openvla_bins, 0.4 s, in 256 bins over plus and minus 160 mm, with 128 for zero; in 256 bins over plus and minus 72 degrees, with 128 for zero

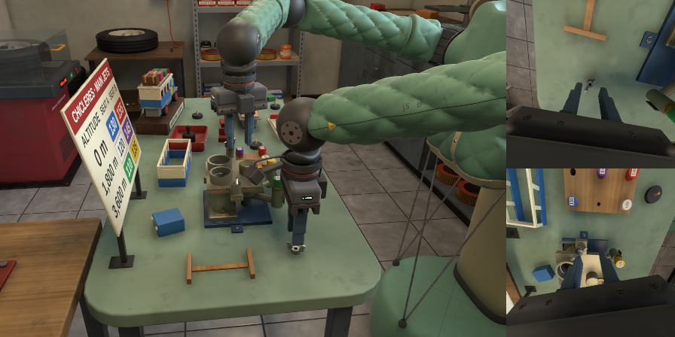R -30 -61 902, -1 89 46, 92 -18 36, 31. L 78 116 749, -1 89 46, -12 -46 88, 32. Base. Camera 496, 1 -89 -46

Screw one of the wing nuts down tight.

115 126 136 128 123 125 74 128 128 128 128 128 128 73 128 128 128
